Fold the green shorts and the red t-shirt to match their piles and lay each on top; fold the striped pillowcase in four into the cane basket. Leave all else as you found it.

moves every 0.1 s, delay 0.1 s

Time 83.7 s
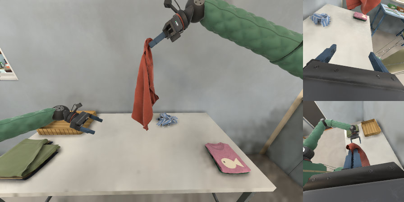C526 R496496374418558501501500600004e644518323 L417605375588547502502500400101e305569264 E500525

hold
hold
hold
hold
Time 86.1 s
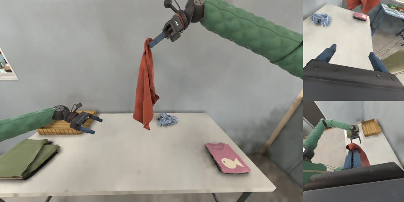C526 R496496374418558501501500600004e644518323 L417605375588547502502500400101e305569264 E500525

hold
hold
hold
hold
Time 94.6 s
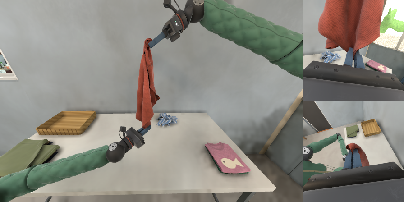C527 R496496374418558501501500600004e643518323 L496599369574482565566500425007e336625297 E500525

hold
hold
hold
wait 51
R507500496 L494496500498501502500
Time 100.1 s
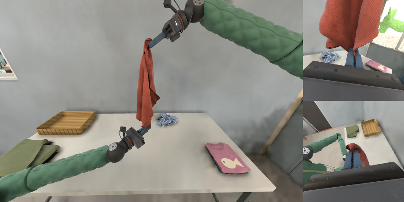C527 R496496374418558501501500600004e643518323 L496599369574482565566500425003e336625297 E500525

R514501494501500499500 L486495502496503505500
R521502492 L480492503495504507500e474447502
R524504491500500498500 L476492503495505507500e472441498
R524504493500500498500 L477491502495505507500e476446495
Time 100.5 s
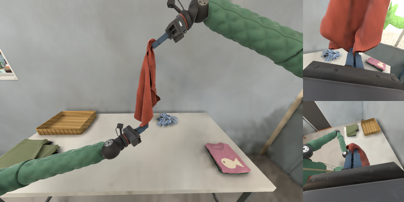C527 R501497372419558501501500600004e646520320 L491598370577489563563500423003e329613297 E500525

R518503496 L482492501496504506500e483459495
R515503498500500499500 L486492500496504505500e488461498
R513504499500500498500 L487494500497503505500e490458500
R513503499 L488493500497503505500e490455500
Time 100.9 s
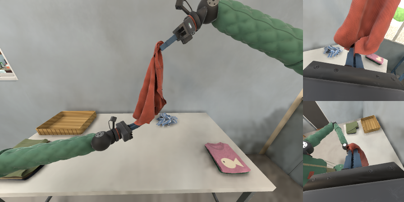C526 R509499371420560501501500600004e652522317 L483595371581500559559500419003e320593294 E500525

R514503498500500499500 L487493500497503504500e492456499
R514503498500500499500 L488493499497503504500e493458498
R513503498 L489493499497503505500e495461499
R513504499500500499500 L489492499497503505500e497462499
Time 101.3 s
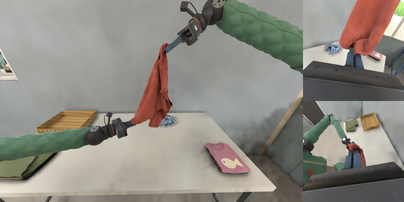C526 R514501371421562501501500600004e655524314 L477593371583507555555500417003e316575292 E500525

R514505499500500499500e501506500 L488492499497503505500e497462497
R513504499500500499500e504505497 L488492499497503504500e497464497
R512504498500500499500 L489492499498503504500e499467496
R513505498 L489492498498503505500
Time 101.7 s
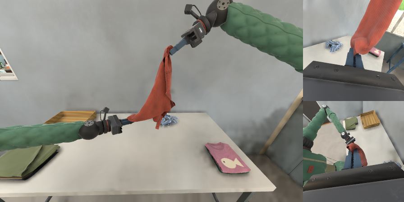C526 R519503371422563501501500600004e657525311 L472590372585514551552500414003e314559289 E500525

R513506499500500499500 L489491498497503505500
R513505499501500498500 L490490499497503505500
R512506499 L490490500497503505500
R512506499500500499500 L490490499497503505500
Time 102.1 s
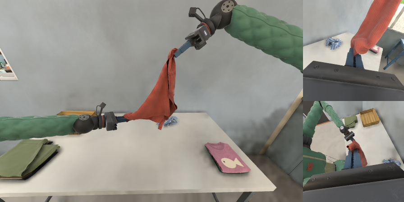C526 R524505371424564501501500600004e660527309 L467587371586521547548500412003e313545285 E500525

R513507498500500499500 L489490499497503505500
R514508498500500498500e505505496 L488487499497503506500
R514510498e506505495 L487485499497504507500
R515511499500499499500 L487483498497504507500e506469493
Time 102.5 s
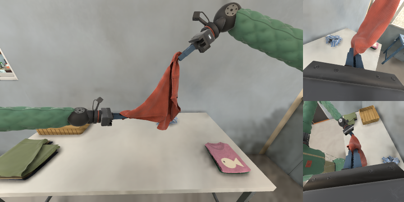C526 R529509371425566501501500600004e663529306 L462583372586529542544500410003e314531281 E500525

R516514499500500498500 L486483498497504508500e505475492
R518520499500500497500 L483476499496506510500e505475490
R521526499500500497500 L480468499495507512500e504478490
R520530499500500497500 L482465499495508513500e504483494
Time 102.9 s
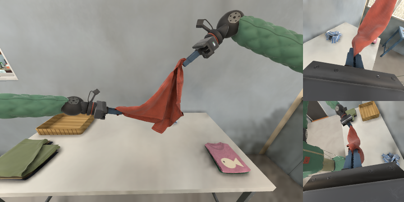C526 R535516371427568501501500600004e667533302 L456576372584541535538500408003e315519274 E500525

R517532498500500497500 L485462499495508514500e505488501
R514534499500500496500 L488461499495508515500e506491508
R512535499500500496500 L490460499496508515500e508492513
R509532499500500497500 L492463499496508513500e509493517
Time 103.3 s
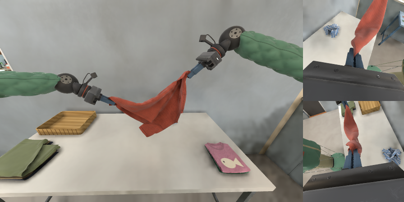C526 R542530371430571501501500600004e672539297 L449561372578559523528500404003e316514271 E500525

R506529499501500497500 L495466498497507511500e509496519
R504523499 L497472499498506509500e508499520
R502516498500500499500 L498480498498504506500e506501517
R500508498500500499500 L499489498499502503500e504502513
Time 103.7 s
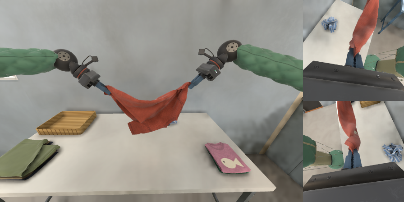C526 R545542371433574501501500600004e674543294 L446547372568572513518500402003e318512276 E500525

L500495498500501501500
hold
hold
hold
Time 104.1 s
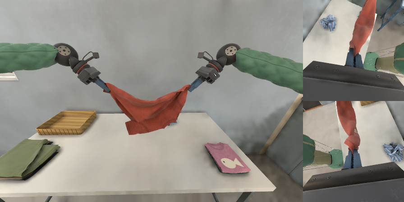C526 R545545371433575501501500600004e674543293 L446545372566574511516500401003e319513278 E500525

hold
R501499499
R502499499
hold
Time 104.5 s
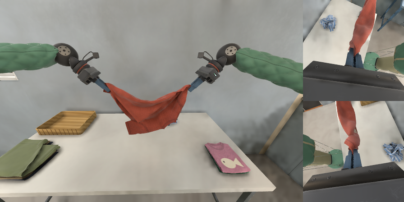C526 R545545371433575501501500600004e674543293 L446545372566574511516500401003e319513278 E500525

hold
hold
hold
hold
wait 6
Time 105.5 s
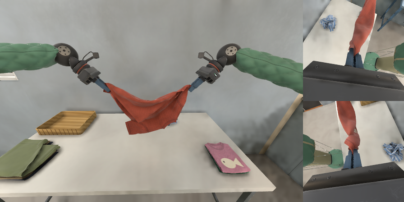C526 R546545371433575501501500600004e674544293 L446545372566574511516500401003e319513278 E500525

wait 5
R497492499500498501500 L502506499500500498500e500510509
R494484499500497501500 L504515499501500497500e496521511
R489476499500496501500 L506527499501500495500e495524511
R486470499500495501500 L509532499501500493500e497520510
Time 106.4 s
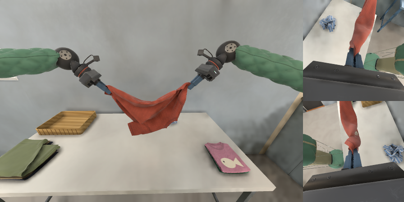C526 R544541371433574499498500600004e673543295 L447549372568572511516500401003e317517279 E500525

R483467499500494502500 L513536499501500492500e497519510
R482467499500493502500 L516537499502500491500e499520513
R482468499500493503500 L518536498502500491500e500519514
R481470499500493503500 L519536498502500491500e501517515
